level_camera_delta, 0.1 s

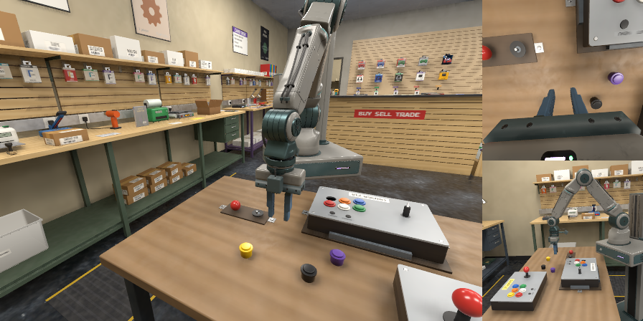R 89 300 480, 1 100 0, 88 -1 -47, 30. Base. Camera 391, -1 31 95, 100 2 0

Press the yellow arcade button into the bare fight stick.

R451507477500500500500 B500500500
